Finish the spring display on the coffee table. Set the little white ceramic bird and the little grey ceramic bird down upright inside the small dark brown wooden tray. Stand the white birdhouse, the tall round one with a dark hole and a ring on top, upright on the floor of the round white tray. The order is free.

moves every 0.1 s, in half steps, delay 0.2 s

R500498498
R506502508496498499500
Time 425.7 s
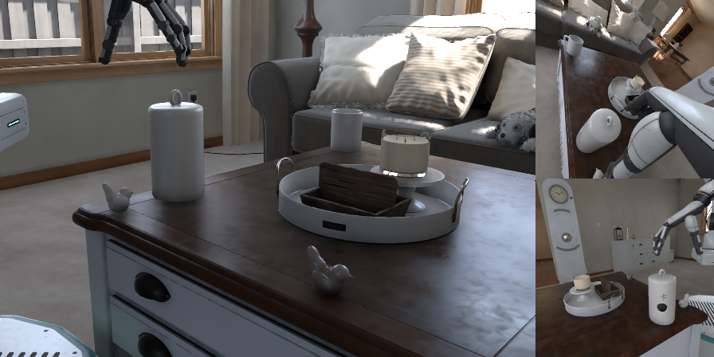C517 R435524559500600500600500502137t521485675i530648677m506649678r482650673l460647646e373405471

R515506524490494498500
R525514545480486497500
R535520562470476495500
R540530565464472494500
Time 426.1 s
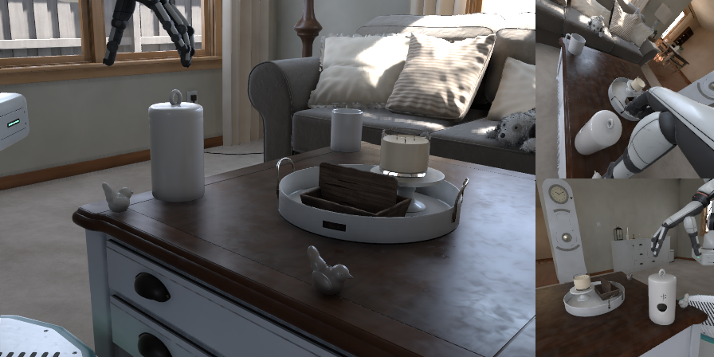C517 R438526564501600492600499508137t521484675i530648677m506649678r482650673l460647646e375408479

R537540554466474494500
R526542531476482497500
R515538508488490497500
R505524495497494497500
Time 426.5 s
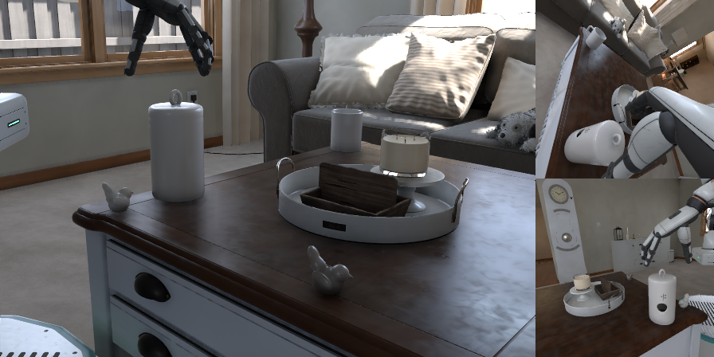C517 R446534575508594468597501526137t521484675i530648677m506649678r482650673l460647646e382418498

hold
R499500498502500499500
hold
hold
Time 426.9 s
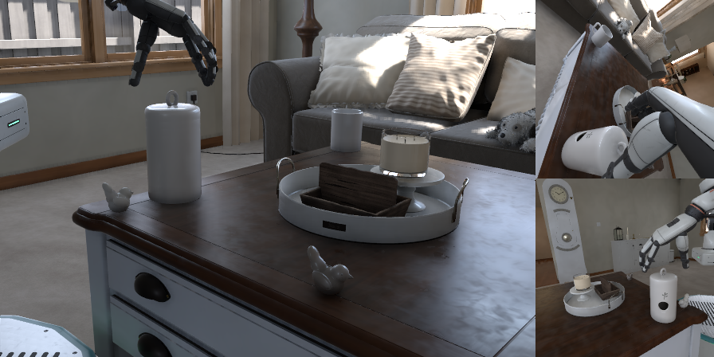C517 R447537574510594467596500528137t521484675i530648677m506649678r482650673l460647646e382419500

R499496498
R493488488
R486482474
R482484461
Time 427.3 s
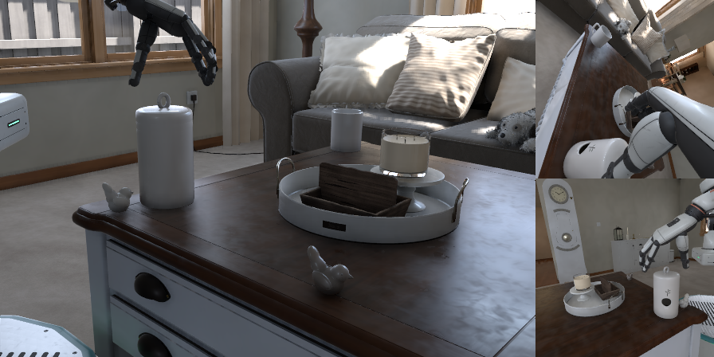C517 R446536573510594467596500528137t521484675i530648677m506649678r482650673l460647646e382418499

R482494455
R488510464
R496520481
R502516492
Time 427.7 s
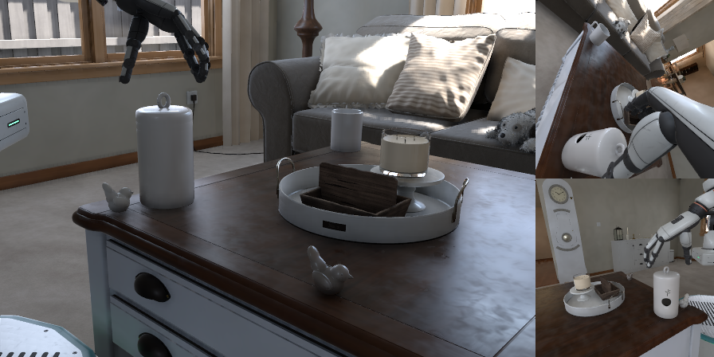C517 R443536565510594468596500528137t521484675i530648677m506649678r482650673l460647646e380414492

R501506496500500500500
hold
hold
hold
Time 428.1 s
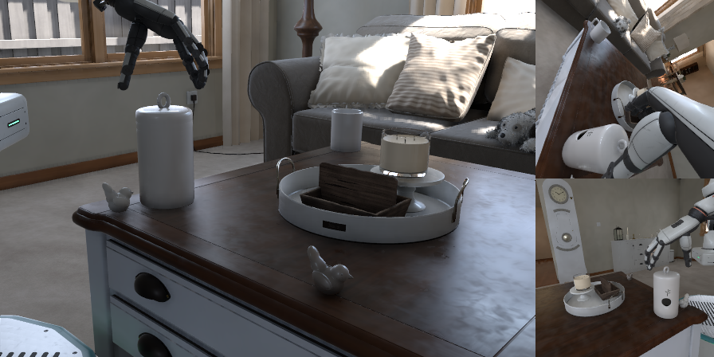C517 R443538564510594467596500528137t521484675i530648677m506649678r482650673l460647646e380414493

hold
R500496498
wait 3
R499512487
R499530477
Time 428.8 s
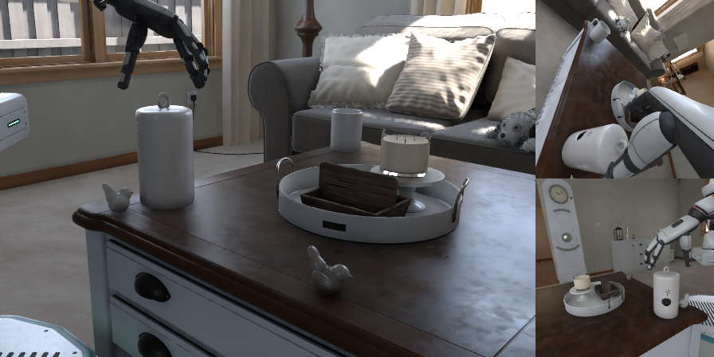C517 R443538564510594467596500528137t521484675i530648677m506649678r482650673l460647646e380414493

R503550470
R505560468
R504560472
R503554478
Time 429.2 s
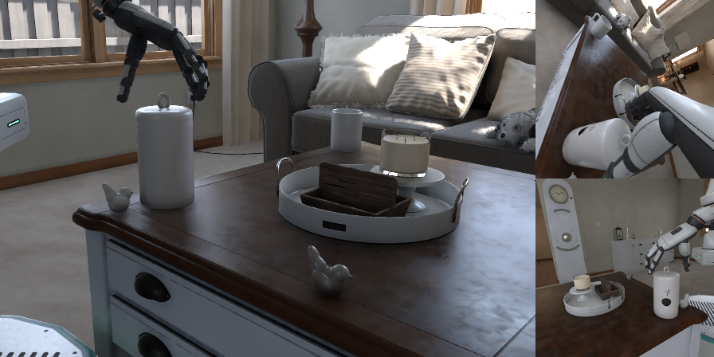C517 R444548559510594467596500528137t521484675i530649677m506649678r482650673l460647646e381416495

R504538484
R503524488500500500500
R501510494
hold
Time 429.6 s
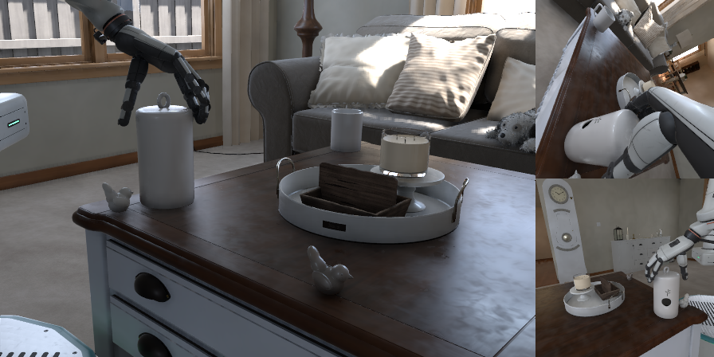C517 R445557555510594467596500528137t521484675i530648677m506649678r482650673l460647646e384418498

hold
R498498500
hold
hold
Rt500505501i500495501m500494500r500494500l500496502
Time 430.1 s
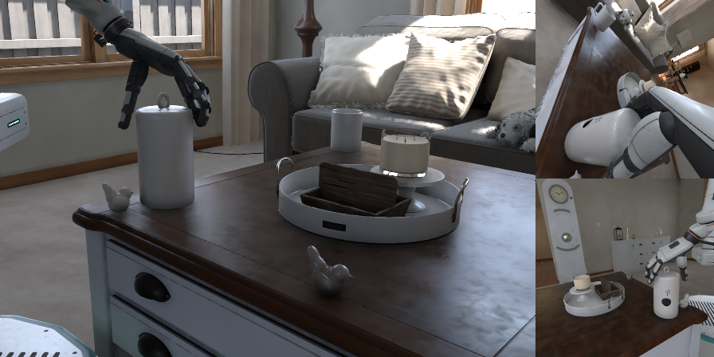C517 R445558555510594467596500528137t521484675i530648677m506649678r482650673l460647646e384418498

Rt500511501i500489501m500489500r500489500l500492504
Rt500511501i500487501m500488500r500488500l500493504
Rt500512500i500489500m500488500r500488500
Rt500512500i500501500m500488500r500488500l501496502
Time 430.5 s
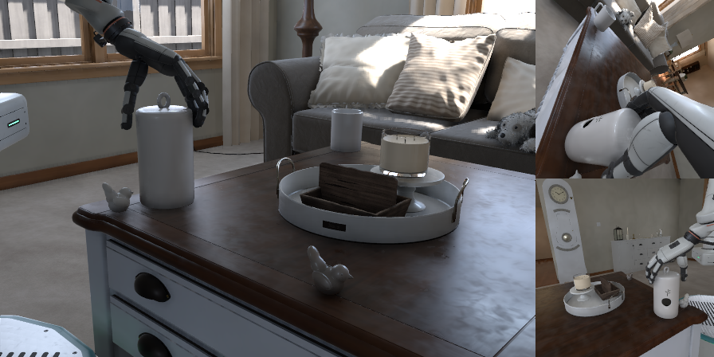C517 R445557555510594467596500528122t522495677i530637678m506639678r482639673l460640649e384418498

Rt500507500m500502500r500488500l501493503
Rt500512501i500492501m500497500r500499500
Rt500525501i500484501m500491500
Rt500536500i499479501m500487500r500501500
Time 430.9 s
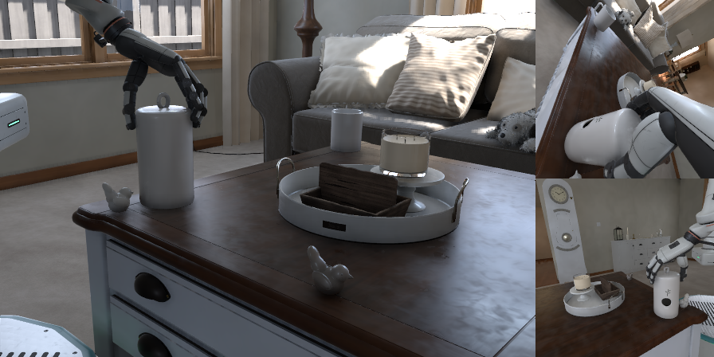C517 R445558555510594467596500528114t522501676i530636678m506636678r482630673l461633653e384418498

Rr500496500
Rt501536499i499478501m500485500r500495500l500498501
hold
Rr500495500
hold
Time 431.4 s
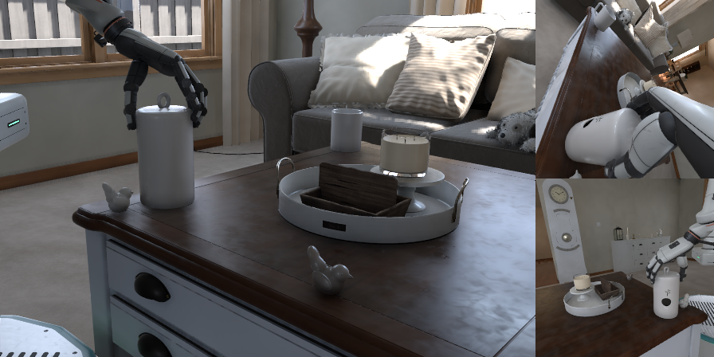C517 R445558555509594467596500528112t522502677i530635678m505636678r482629673l461631654e384418498

hold
R500484498
R500466498
R504442501t499537498r501498500
R510420502
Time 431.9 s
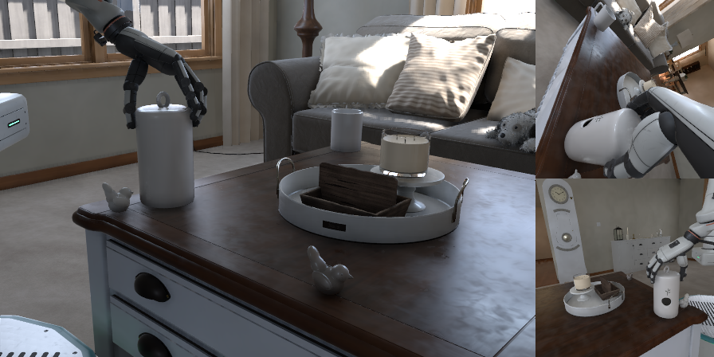C517 R445555555509594467596500528112t523502677i530635678m505635678r482628673l461630654e383417497

R525406506
R542406506
R558410507
R570420510
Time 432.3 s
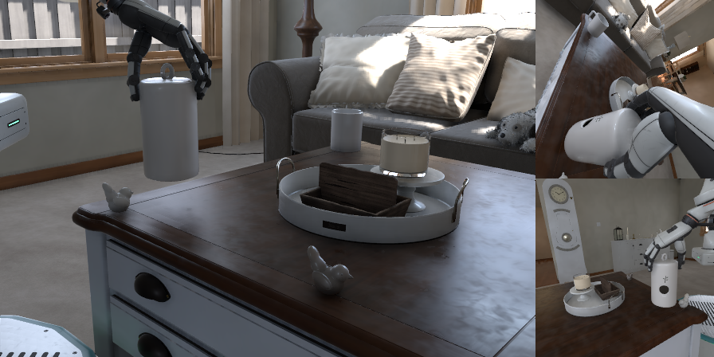C517 R452535556509594468596500528112t523502677i530635678m505635678r482628673l461630654e381412488

R581434513t498537498m501486499r500497500
R589450513
R596466512
R600480513
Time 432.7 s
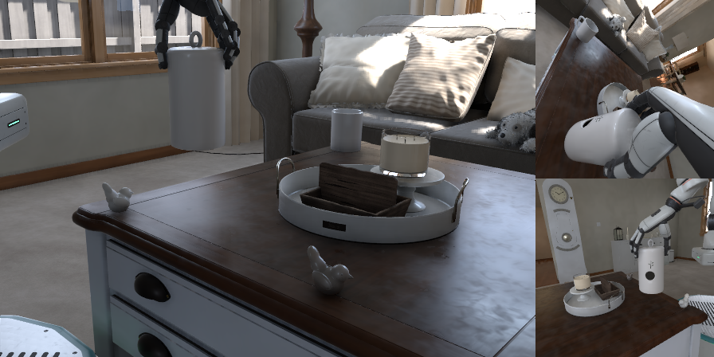C517 R468523559509594467596501528112t523502677i530635678m506635678r482628673l461630654e386413487

R602490513
R604494514
R602494513
R601494515
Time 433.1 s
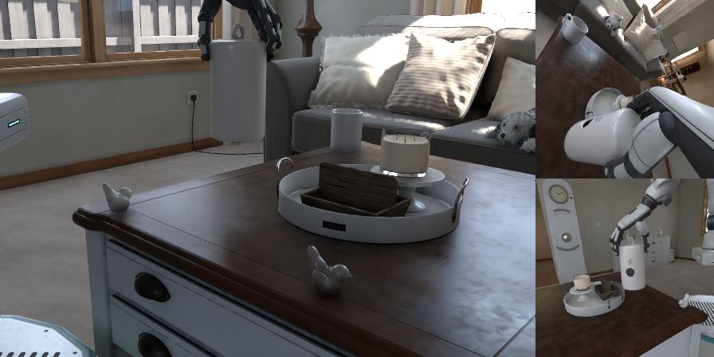C517 R490522561508594467596502528112t522502677i530635678m506635678r482628673l461630654e397419493

R601494515t497537498
R604494514
R602498513
R599504515
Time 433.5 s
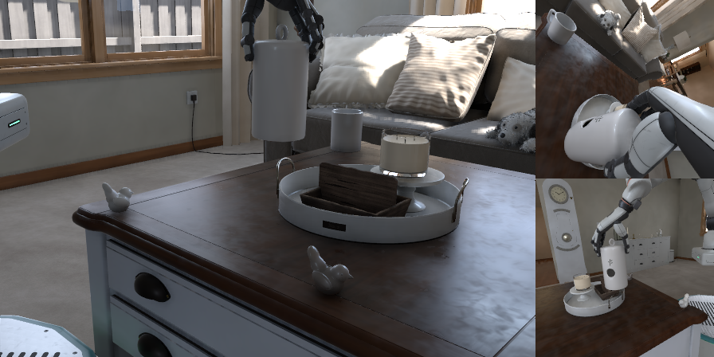C517 R513522564508594466596502528112t521502677i530635678m506635678r482628673l461630654e410430499

R597518514
R591528515
R579536512
R563536511
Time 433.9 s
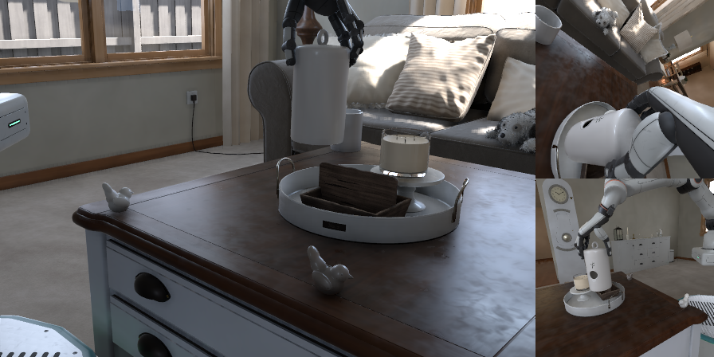C517 R536527568508594466596502528112t521502677i530635678m506635678r482628673l461630654e423449505

R541528508
R525516506
R510502502
hold
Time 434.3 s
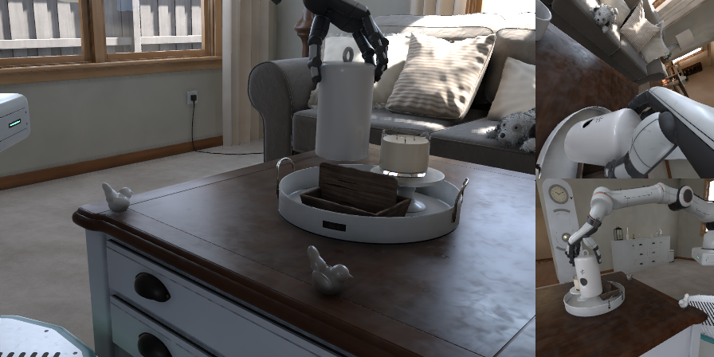C517 R545534569509594467596501528112t521502677i530635678m506635678r482628673l461630654e430466508

Rt500537498r501496500
R498492501
hold
hold
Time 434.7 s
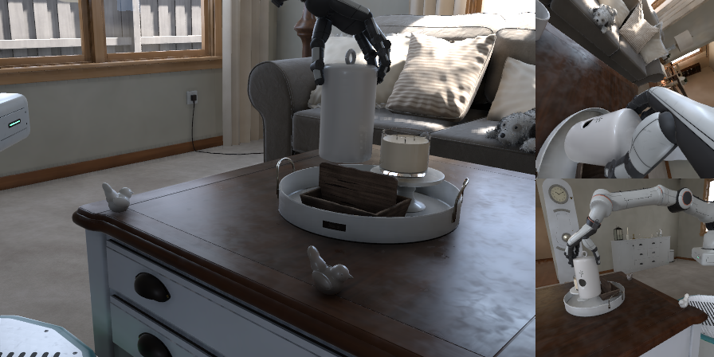C517 R545534569510594467596500528112t521502677i530634678m506635678r482628673l461630654e430467508

hold
hold
R497492497
hold
R497492497
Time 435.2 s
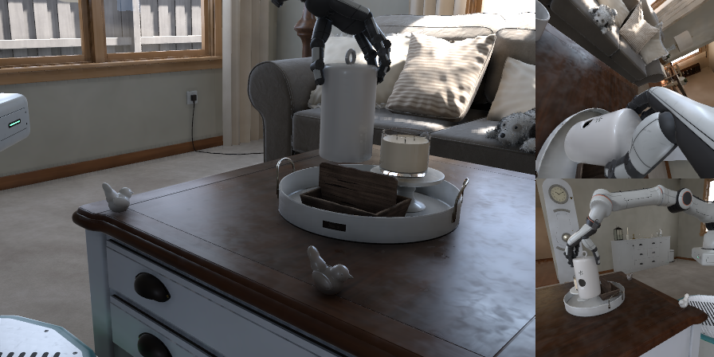C517 R545534569510594467596500528112t521502677i530634678m506635678r482628673l461630654e430466508

hold
hold
R499506498
R501524496
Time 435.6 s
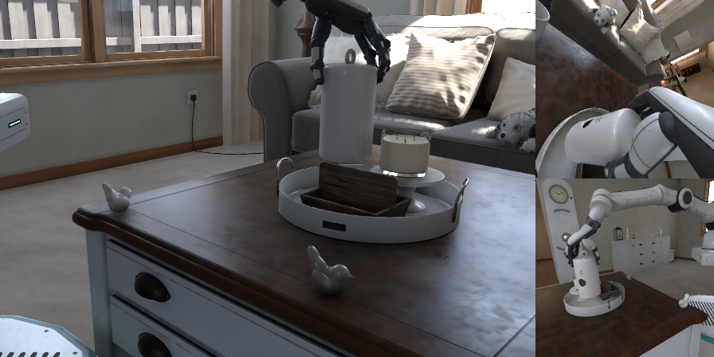C517 R545534569510594467596500528112t521502677i530634678m506635678r482628673l461630654e430466508

R501542494
R499550496500500502500
R499556498
R498554500
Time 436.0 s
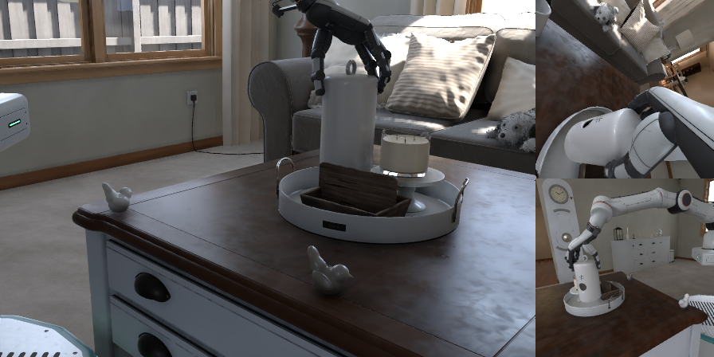C517 R546543569509594467596501528112t521502677i530634678m506635678r482628673l461630654e431470509

R496546499
R496532499
R498520500500500498500
R499508498
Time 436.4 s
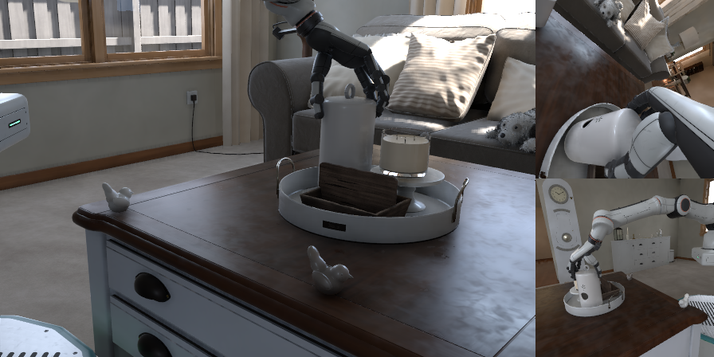C517 R546555569509594467596501528112t521502677i530634678m506635678r482628673l461630654e432474509

Rt501537499m500487500r500497500
R497500497
hold
hold
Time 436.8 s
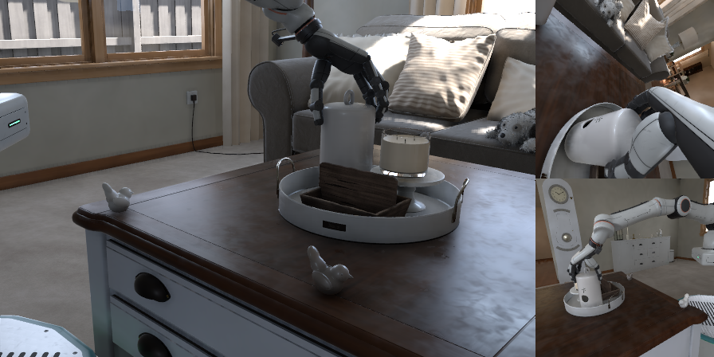C517 R546556569510594467596500528112t521502677i530634678m506635678r482628672l461630654e432475509

R498494500
hold
hold
hold
hold
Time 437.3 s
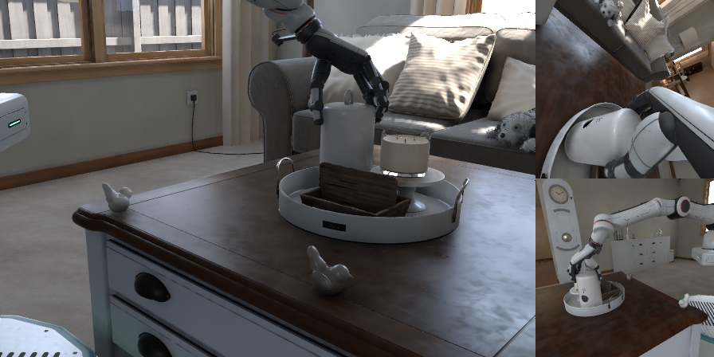C517 R546556569509594467596500528112t522501677i530634678m506635678r482628672l461630654e432475510

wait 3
R499496498t500527500i499486501m500491500r500499500
Rt500508501i500496501m500497500
Rt500499500i500501500m500501500r500501500l500501500
Rt500499500i500501500m500501500r500502500l500502499
R497498497t500499500i500502500m500502500r500503500
Rt500498500i500502500m500503500r500503500l500504498
Rt499493500i500506500m500506500r500508500l499509496
Rt499488499i500509499m500511500r500512500l498516493
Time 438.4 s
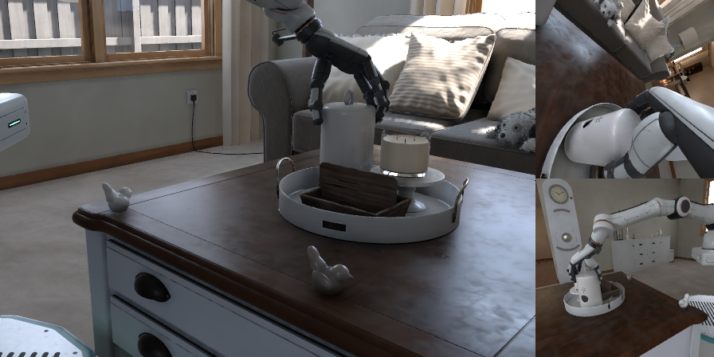C517 R546556569509594467596500528118t522498676i530638678m506638678r482631672l462629654e432475509

Ri500507500m500507500r500511500
Rt500496500r500509500l499509496
Rl500503498
hold
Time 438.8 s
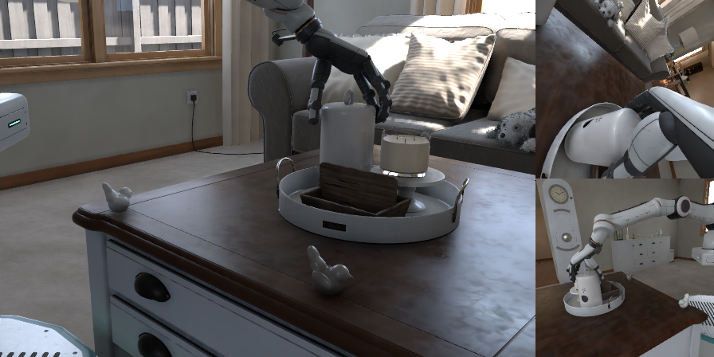C517 R546556569509594467596500528137t521486676i530647677m505647678r482645673l460644648e432475509

R498494500
R498486500l500500501
R496476501
R495460505l500500501
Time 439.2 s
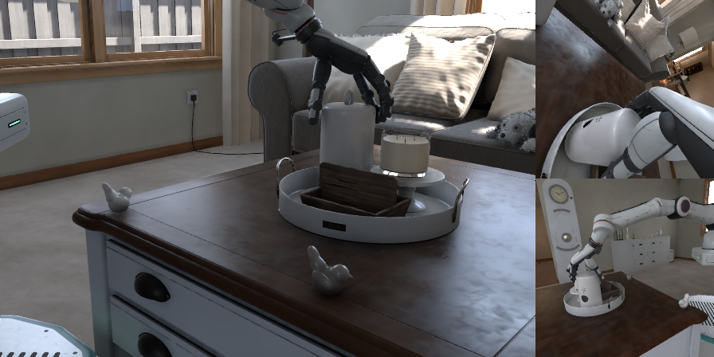C517 R546556569509594467596500528137t521487676i530646678m506647678r482647673l460645647e432475510

R495444511
R495426513
R489420510
R483424502l500501500
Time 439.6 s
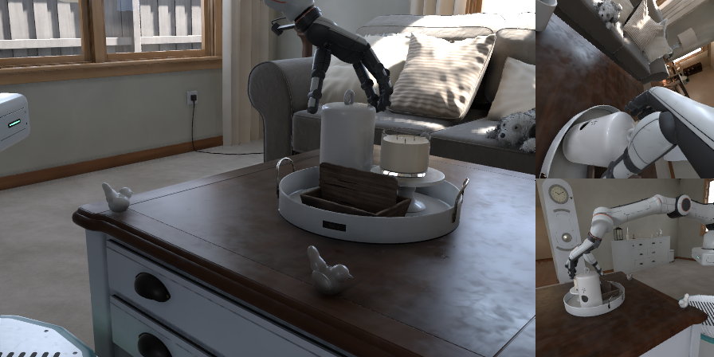C517 R545544572509594467596500528137t521487676i530646678m506647678r482647673l460644647e431474510

R477438493
R478458489
R484474490
R489488493
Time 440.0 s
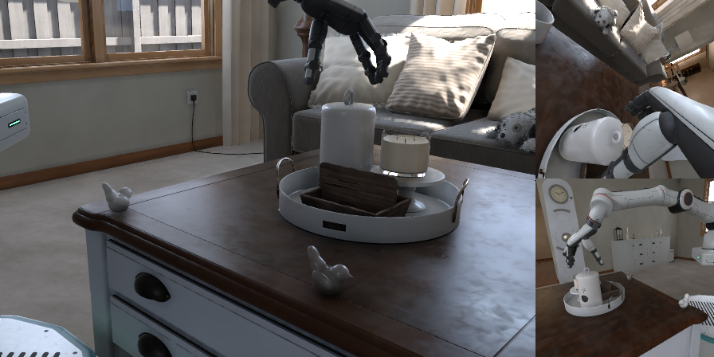C517 R542532571510594467596500528137t521487676i530646678m505647678r482647673l460646647e428462509

hold
R499496498
hold
hold
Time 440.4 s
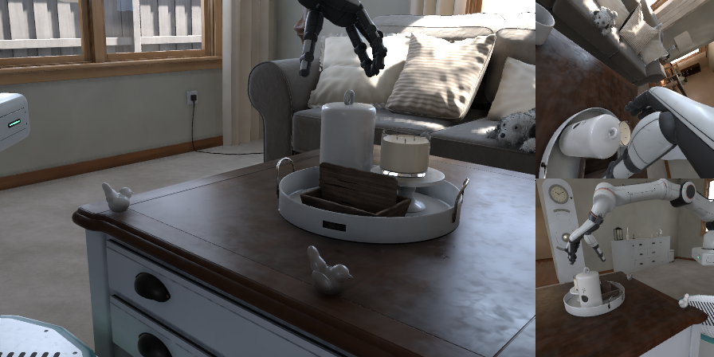C517 R540530571509594467596500528137t521487676i530646678m506647678r482647673l460645647e427460508

Ri498500500m500488500r500496500
Rt500499500i495501500m500458490r500465499l501486506
Rt500498499i493501499m502428461r502425474l506444505
Rt500498499i494501499m503434441r503421439l510415474
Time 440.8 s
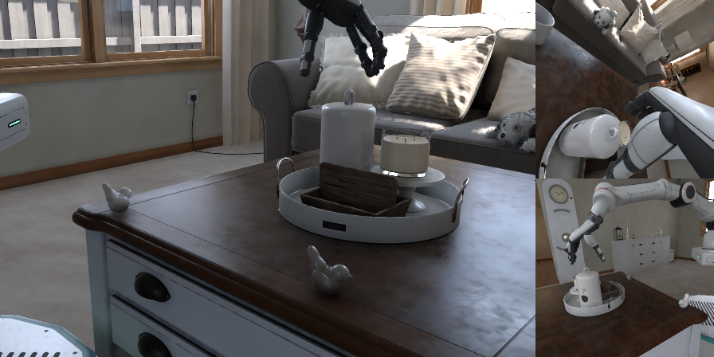C517 R540530571509594467596500528134t521487676i529647677m506638678r482643673l460645647e428460508

Ri497503499m498464445r502454431l508432437
Rt500499500i497510497m499486471r502486457l504471440
Ri498504499m500498493l500500468
Rm501499494r501500497l500502490
